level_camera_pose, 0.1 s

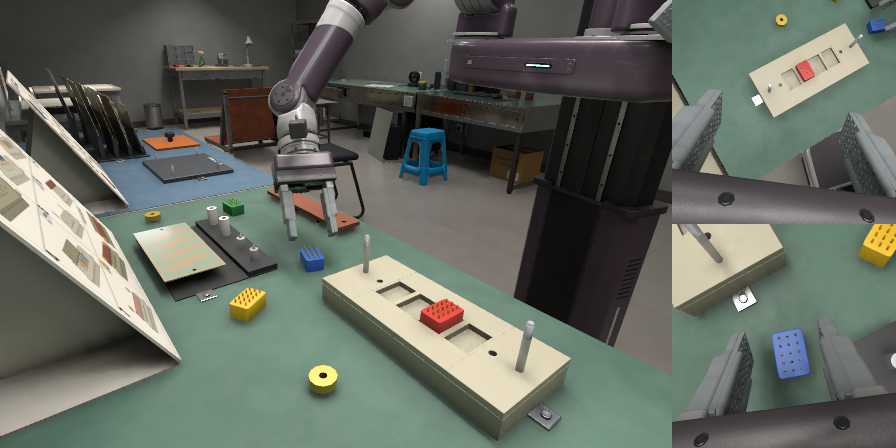R -33 261 586, 18 78 -60, -96 0 -29, 54. L 278 -27 328, -58 82 2, 5 1 100, 94. Base. Camera 324, 1 39 92, 100 -2 0
R492565397518578440404500471054 L570493332442582502505501600094 B500500500

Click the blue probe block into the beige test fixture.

R491569397519579442405500469054
